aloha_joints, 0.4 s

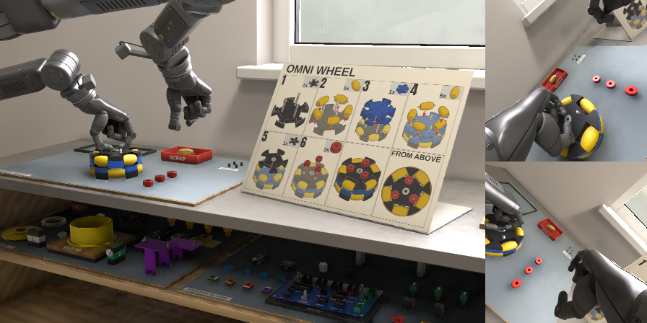R joints 125 72 -138 128 -130 47 -117, 428 -288 131, 0 0 -100, 99 16 0, 27, tips 16 18 107, 16 76 107, 6 44 74, -10 40 66, -22 39 59. L joints 57 13 -73 101 27 -78 55, 456 -76 59, -1 -5 -100, -91 41 -1, 5, tips 17 -32 107, 18 -59 108, 6 -45 63, -10 -43 56, -22 -42 51. Torso joints 252. Base. Camera -662 -1024 361, 86 47 -22, 48 -88 -1
[0.995, 0.233, -1.266, 1.769, 0.463, -1.359, 0.960, 0.05, 0.017, -0.032, 0.107, 0.018, -0.059, 0.108, 0.006, -0.045, 0.063, -0.010, -0.043, 0.056, -0.022, -0.042, 0.051, 2.174, 1.252, -2.407, 2.227, -2.263, 0.814, -2.036, 0.28, 0.016, 0.018, 0.107, 0.016, 0.076, 0.107, 0.006, 0.044, 0.074, -0.010, 0.040, 0.066, -0.022, 0.039, 0.059, 0.252, 0.000, 0.000, 0.000]

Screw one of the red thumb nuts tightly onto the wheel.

[0.998, 0.232, -1.263, 1.774, 0.466, -1.365, 0.960, 0.15, 0.017, -0.026, 0.107, 0.017, -0.067, 0.108, 0.006, -0.044, 0.068, -0.010, -0.041, 0.059, -0.022, -0.041, 0.053, 2.174, 1.252, -2.407, 2.227, -2.263, 0.814, -2.036, 0.27, 0.016, 0.018, 0.107, 0.016, 0.076, 0.107, 0.006, 0.044, 0.074, -0.010, 0.039, 0.066, -0.021, 0.039, 0.060, 0.252, 0.000, 0.000, 0.000]
